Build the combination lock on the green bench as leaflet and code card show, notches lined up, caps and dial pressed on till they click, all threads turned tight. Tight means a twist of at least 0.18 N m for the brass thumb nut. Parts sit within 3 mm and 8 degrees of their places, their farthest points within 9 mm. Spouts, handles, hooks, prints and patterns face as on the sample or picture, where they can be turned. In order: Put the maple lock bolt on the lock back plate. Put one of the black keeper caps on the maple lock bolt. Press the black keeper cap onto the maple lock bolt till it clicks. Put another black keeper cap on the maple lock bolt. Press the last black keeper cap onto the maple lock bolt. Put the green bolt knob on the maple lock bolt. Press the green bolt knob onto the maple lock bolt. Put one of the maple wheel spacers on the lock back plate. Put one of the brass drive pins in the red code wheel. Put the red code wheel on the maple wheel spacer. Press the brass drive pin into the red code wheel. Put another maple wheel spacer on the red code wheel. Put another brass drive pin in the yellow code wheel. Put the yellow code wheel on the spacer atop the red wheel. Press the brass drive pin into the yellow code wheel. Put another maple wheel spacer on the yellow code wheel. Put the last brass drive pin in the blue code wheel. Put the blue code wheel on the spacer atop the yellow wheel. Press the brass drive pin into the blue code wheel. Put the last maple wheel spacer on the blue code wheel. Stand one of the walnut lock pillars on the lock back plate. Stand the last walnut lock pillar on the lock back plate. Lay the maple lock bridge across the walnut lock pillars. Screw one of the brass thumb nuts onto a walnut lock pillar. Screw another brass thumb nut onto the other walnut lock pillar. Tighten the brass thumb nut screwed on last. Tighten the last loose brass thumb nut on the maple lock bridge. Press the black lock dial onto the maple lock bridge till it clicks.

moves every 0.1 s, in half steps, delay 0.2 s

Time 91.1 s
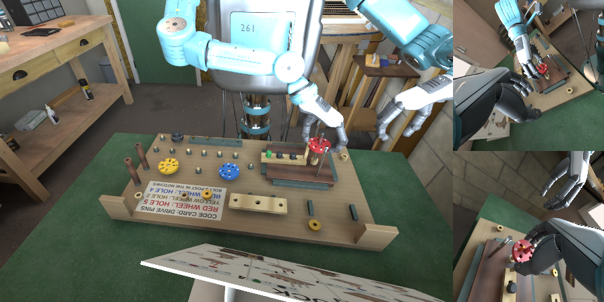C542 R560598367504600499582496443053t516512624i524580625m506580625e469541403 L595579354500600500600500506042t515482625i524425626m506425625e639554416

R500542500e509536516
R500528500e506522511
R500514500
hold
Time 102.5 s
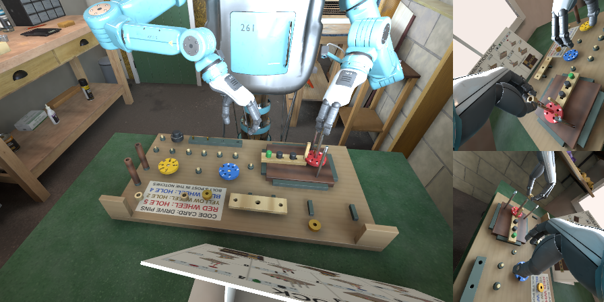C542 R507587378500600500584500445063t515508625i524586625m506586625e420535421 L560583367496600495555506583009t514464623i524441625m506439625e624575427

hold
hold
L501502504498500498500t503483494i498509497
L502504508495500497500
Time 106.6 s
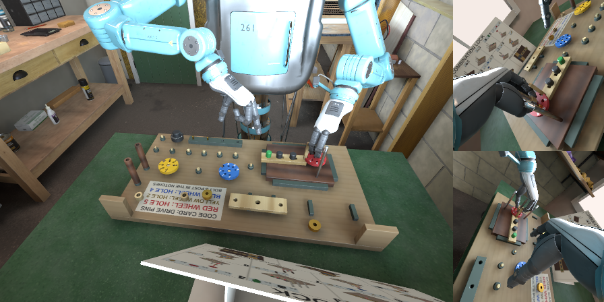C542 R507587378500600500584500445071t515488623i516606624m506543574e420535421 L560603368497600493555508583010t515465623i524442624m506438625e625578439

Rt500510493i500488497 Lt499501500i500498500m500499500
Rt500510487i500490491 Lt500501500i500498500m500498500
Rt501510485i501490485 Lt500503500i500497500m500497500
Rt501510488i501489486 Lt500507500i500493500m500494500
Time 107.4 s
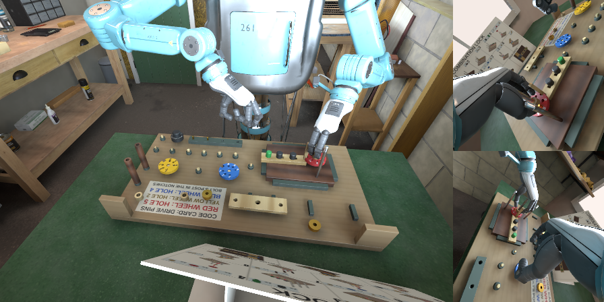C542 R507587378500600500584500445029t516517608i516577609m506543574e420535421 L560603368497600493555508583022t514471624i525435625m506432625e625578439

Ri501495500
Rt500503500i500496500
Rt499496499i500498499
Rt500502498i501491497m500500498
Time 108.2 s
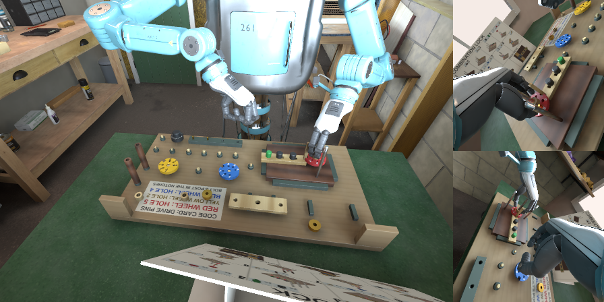C542 R507587378500600500584500445006t517530605i518559606m506543573e420535421 L560603368497600493555508583026t515473624i524432626m506432625e625578439

R485506507496508501500 L500474500
R474512513495512503500i500502501 L500454500
R467518521493516504500 L500436500
R458526525491522504500 L509422496502506498500
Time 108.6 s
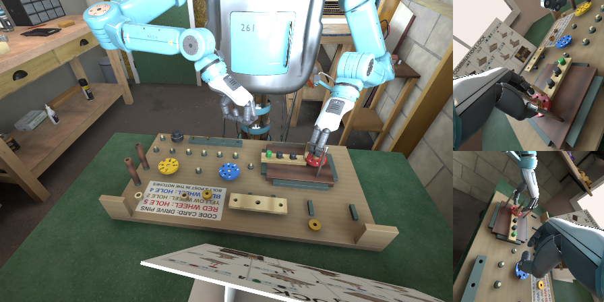C542 R506588378500600499583500444006t518531606i518561607m506544574e419535422 L560602368497600493555508583026t515473624i524432626m506432625e625578438

R449532529489528506500 L525416491502518498500
R443536532489530506500 L538428484502528498500
R442538534487532509500 L545450481504536499500
R442538534487532509500 L549468480504538499500e535462481
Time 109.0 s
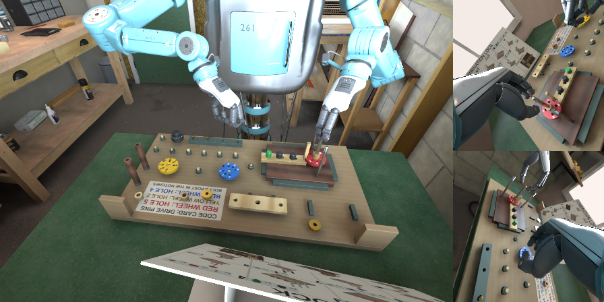C542 R496593383496600492572498431006t518532606i518563608m506544574e413539430 L562585367498600493560507580026t515474624i524432626m506432625e627573430

R442538534488532511500 L549478478502538500500
R442540534490532510500 L549488480502538500500
R443540532490532510500e490518543 L549492480504538497500
R449538529490528510500e493514534 L549498480504538497500
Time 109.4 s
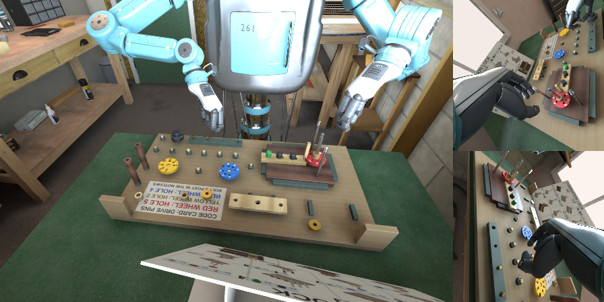C542 R483601391487598486554495416006t518532606i518563608m506544574e408545443 L572577363497600496579505561026t515474624i524432626m506432625e635565425

R456534525492524510500 L549502478502538498500
R463528520496520509500 L549506480501536496500
R472522514497516507500 L547508480501536496500
R483516507497510505500 L542508484502532498500
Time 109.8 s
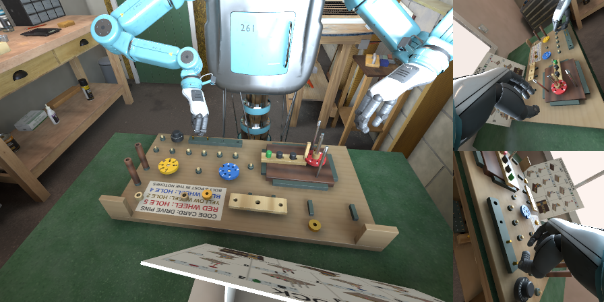C542 R472609397477596483536492407006t518532606i518563608m506544574e406548451 L583576359498600499593503537026t515474624i524432626m506432625e639559422

R493512504 L534508485502528498500
R498508500 L526508489500522498500
L519510492500514498500
R502502500 L511508496500508498500
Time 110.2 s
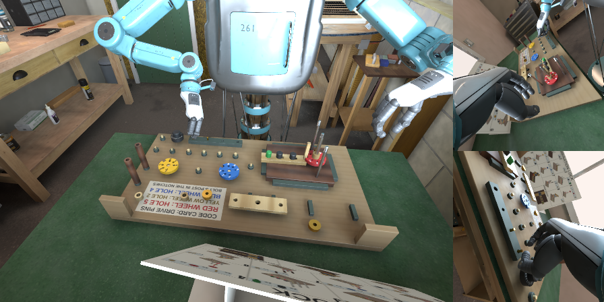C542 R468613399473595483528491405006t518532606i518563608m506544574e406550453 L592578355499600500599501514026t515474624i524432626m506432625e639555417

hold
L500500500
hold
hold
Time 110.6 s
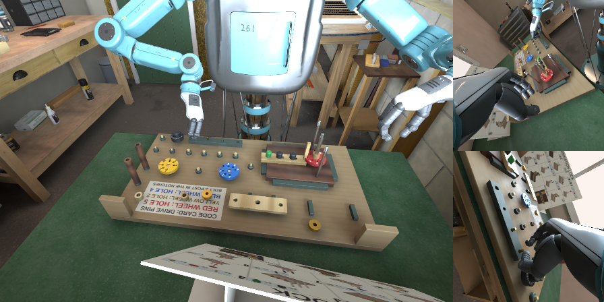C542 R468613399473595483528491405006t518532606i518563608m506544574e406551453 L595579354500600500600500506026t515474624i524432626m506432625e638554416

R500506502
R500514502
R500520502502500500500
R500518500
R500512500
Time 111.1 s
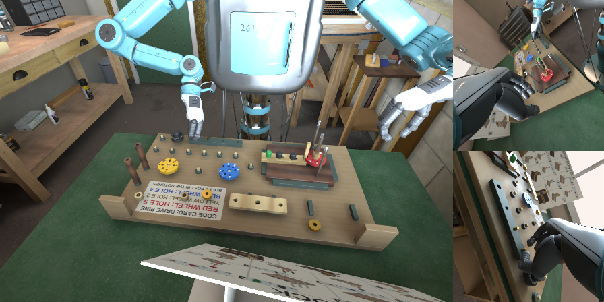C542 R468615399473595483529491405006t518532606i518563608m506544574e407551454 L595579354500600500600500506026t515474624i524432626m506432625e638554416

hold
hold
Rt500503501i500497500 L500500500
Rt500504501i500495500
R500502500i500495500
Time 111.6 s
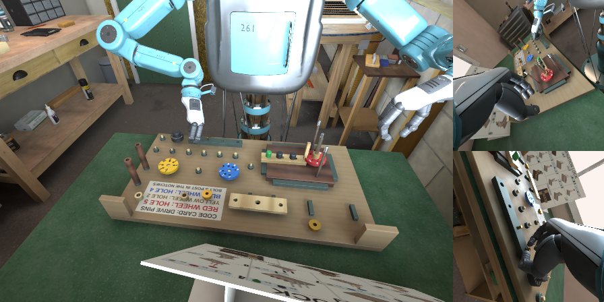C542 R468617399473595484529492405006t518532606i518563608m506544574e407552454 L595579354500600500600500506026t515474624i524432626m506432625e638554416

Ri500496500
Rt500502500
Ri500498500
Rt500502500
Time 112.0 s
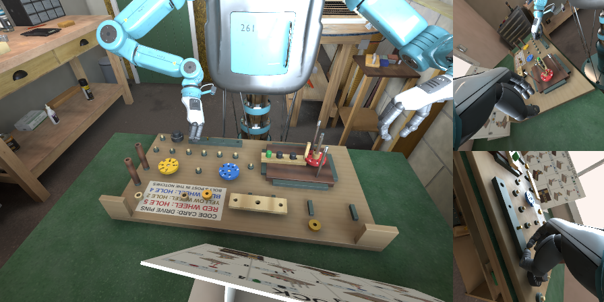C542 R468617399473595484529492405000t517536606i518558608m506544574e407552454 L595579354500600500600500506026t515474624i524432626m506432625e638554416

Rt500499500i500497499m500500499
Rt501500499i501496498m500500497
hold
Rt500501499m500500497
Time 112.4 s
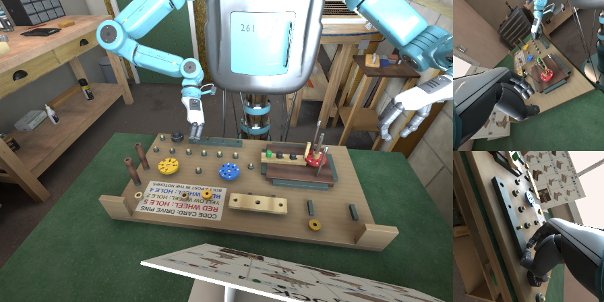C542 R468617399473595483529492405000t517537606i519556608m506543574e407552454 L595579354500600500600500506026t515474624i524432626m506432625e638554416

Ri500499500m500500497
Rm500500497
R500494500
R500490500
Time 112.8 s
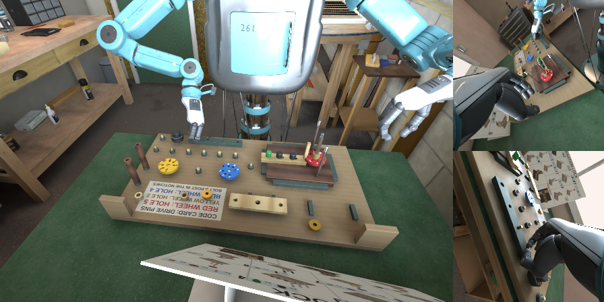C542 R468617399473595484528492405000t518537605i519555607m506544570e407552454 L595579354500600500600500506026t515474624i524432626m506432625e638554416

R500486500
R500484498i500498500
R497480495
R493478487500498500500
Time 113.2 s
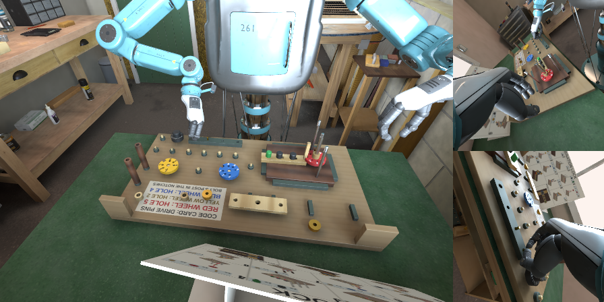C542 R468615399473595484528492404000t517537605i519555607m506544568e407552454 L595579354500600500600500506026t515474624i524432626m506432625e638554416

R486476472500496500500
R479478455500494500500
R467482435500490500500
R458490421500488500500e487462486
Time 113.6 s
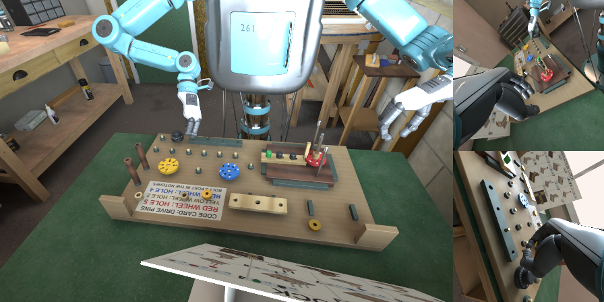C542 R467611396473595483530492405000t517537605i519554608m506543568e405549453 L595579354500600500600500506026t515474624i524432626m506432625e638554416

R454496411500488500500e492466481
R454502411500488498500t500501500e498476480
R460506420498488498500m500500501e502486479
R467510435498490500500
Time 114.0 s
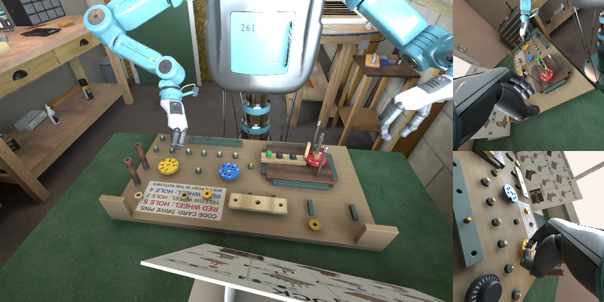C542 R457609378474595481538492408000t517537605i519554608m506543568e403542450 L595579354500600499600500506026t515474624i524432626m506432625e638554416

R477516454500494500500
R484516469500496500500m500500501
R493514485
R497510496m500500502
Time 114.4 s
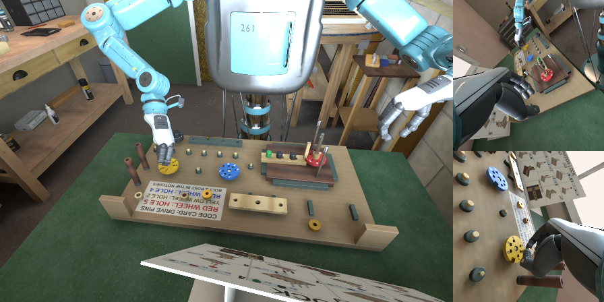C542 R451611365476595479544492410000t517536606i519554608m506543569e404540446 L595579354500600500600500506026t515474624i524432626m506432625e638554416

Rt501500500
R500502500m500500502
R500502500
Rt500501500
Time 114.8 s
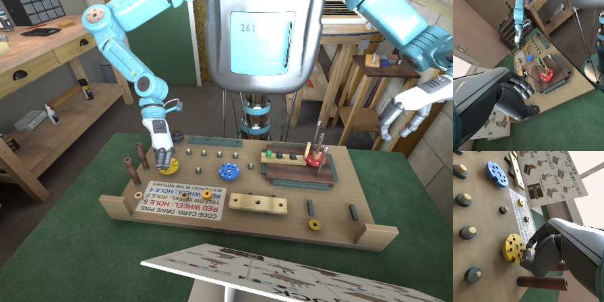C542 R450613364476595479545492411000t518536606i519554608m506543570e405541445 L595579354500600500600500506026t515474624i524432626m506432625e638554416

hold
hold
R500500500498500498500
R502500500495500497500
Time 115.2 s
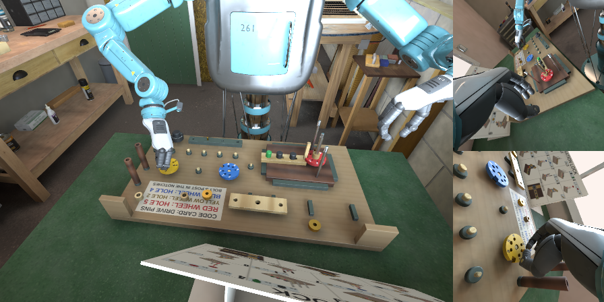C542 R450613364476595479544491411000t518536606i519554608m506543571e405541445 L595579354500600500600500506026t515474624i524432626m506432625e638554416

Ri500499500
R500502500
Rm500501501
R500504500
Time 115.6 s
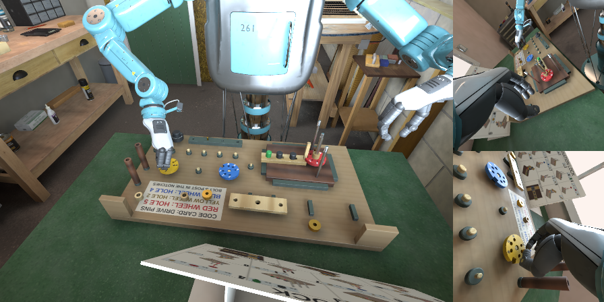C542 R451613364477595477544489411000t518536606i519554608m506543571e405541446 L595579354500600500600500506026t515474624i524432626m506432625e638554416

Ri500499499
R500504500m500500501
hold
hold
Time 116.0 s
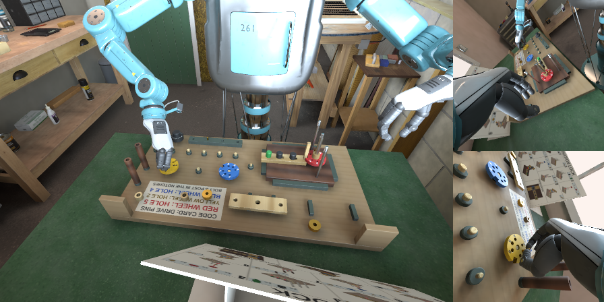C542 R450614364477595477544489411000t518536606i519554608m506544572e405542446 L595579354500600500600500506026t515474624i524432626m506432625e638554416

hold
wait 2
R500502500
hold
hold
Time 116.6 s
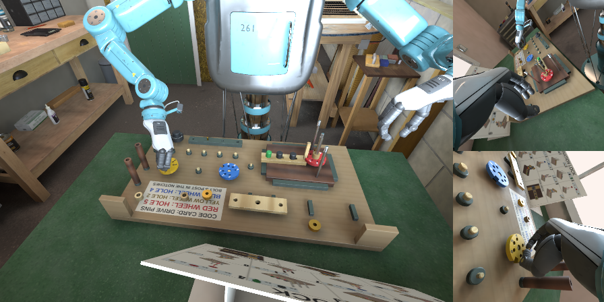C542 R450614364477595477544489411000t518536606i519554608m506543573e405542446 L595579354500600500600500506026t515474624i524432626m506432625e638554416

hold
R500498500
R500496500
R500494500
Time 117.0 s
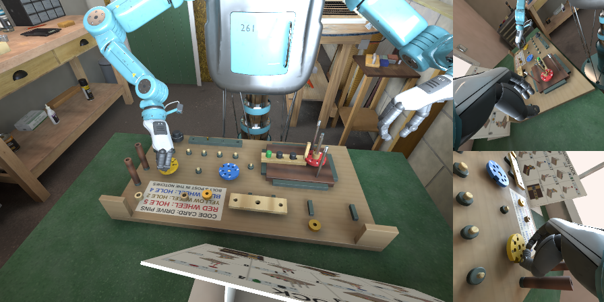C542 R450615364477595477544489411000t518536606i519554608m506543573e405542446 L595579354500600500600500506026t515474624i524432626m506432625e638554416

R500494500
R500496500
R500498500
hold
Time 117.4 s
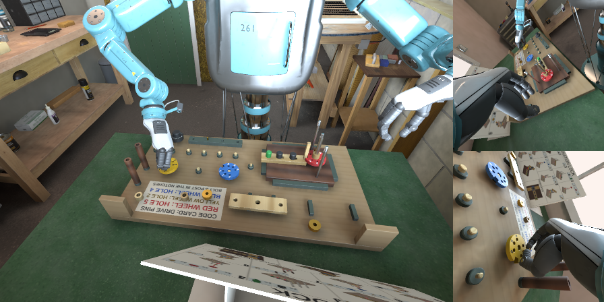C542 R451614364477595477544489411000t518536606i519554608m506543573e405541446 L595579354500600500600500506026t515474624i524432626m506432625e638554416

hold
R500502500
R500504500
R500504500
R500504500
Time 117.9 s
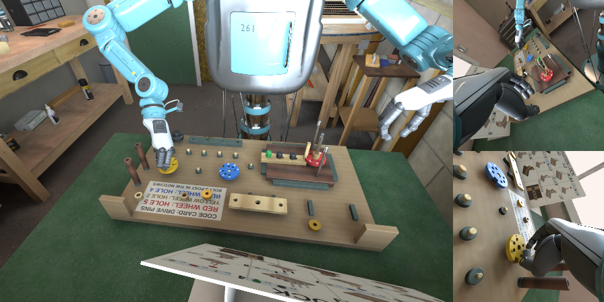C542 R450613364477595477544489411000t518536606i519554608m506543573e405541446 L595579354500600500600500506026t515474624i524432626m506432625e638554416

R500502500
hold
hold
hold
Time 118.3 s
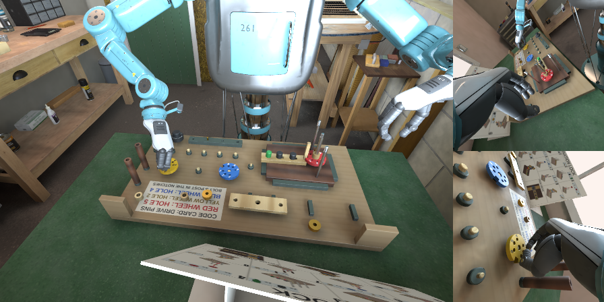C542 R450614364477595477544489411000t518536606i519554608m506543573e405542446 L595579354500600500600500506026t515474624i524432626m506432625e638554416

Rt500501500i500499500
Rt500499500i500501500
Rt500498500i500502500
Rt500497500i500503500
Rt500496500i499504500
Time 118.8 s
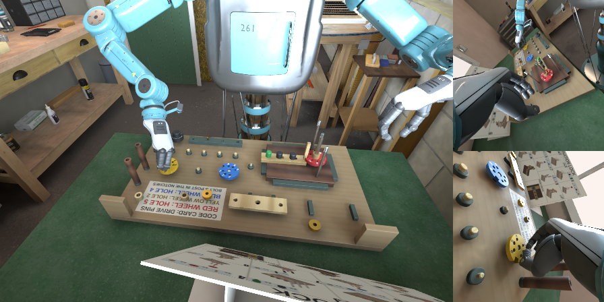C542 R450614364477595477544489411000t518536606i519554608m506543573e405542446 L595579354500600500600500506026t515474624i524432626m506432625e638554416

Ri499506500
Rt500499500m500500501
hold
hold
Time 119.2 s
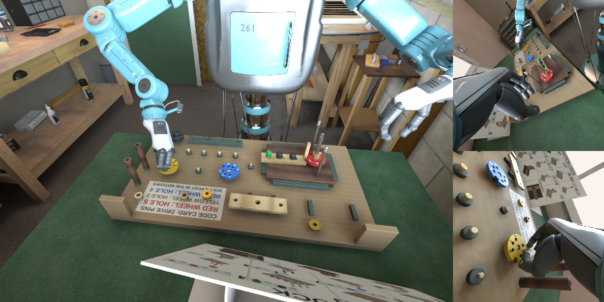C542 R450614364477595477544489411004t518532606i518559608m506544573e405542446 L595579354500600500600500506026t515474624i524432626m506432625e638554416

R500492500
R500480500
R500474502502502498500
R503476504505506493500m500500501
